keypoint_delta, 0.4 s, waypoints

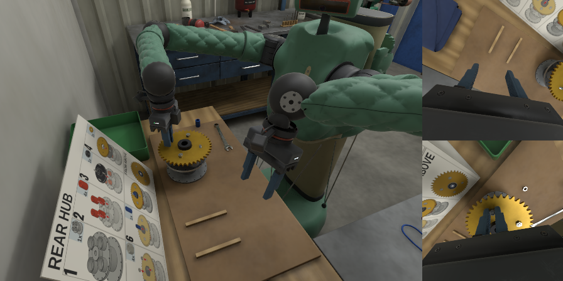R -140 486 595, 0 100 0, 22 0 98, 12. L 97 426 365, -25 95 -19, -60 0 80, 60. Camera 616, -1 63 77, 100 1 0

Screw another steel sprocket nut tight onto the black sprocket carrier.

R501500500490500520509499481 L500500500
